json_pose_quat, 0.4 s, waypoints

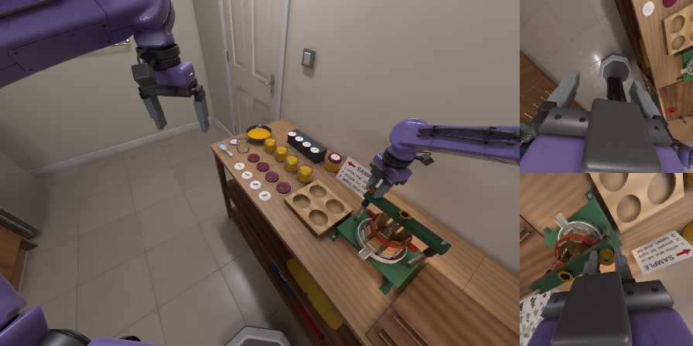R 563 -324 233, 0 0 -100, 95 32 0, 29. L 493 228 482, 0 0 -100, 0 -100 0, 94. Base. Camera 130 9 709, 70 8 -71, 11 -99 0
{"right": {"position": [0.563, -0.324, 0.233], "rotation": [0.001, -0.585, -0.811, -0.001], "gripper": 0.029}, "left": {"position": [0.493, 0.228, 0.482], "rotation": [0.000, -1.000, 0.000, 0.000], "gripper": 0.094}, "base": [0.000, 0.000, 0.000]}

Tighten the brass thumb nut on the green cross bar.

{"right": {"position": [0.563, -0.324, 0.232], "rotation": [0.000, -0.923, -0.386, 0.002], "gripper": 0.025}, "left": {"position": [0.494, 0.228, 0.482]}, "base": [0.000, 0.000, 0.001]}
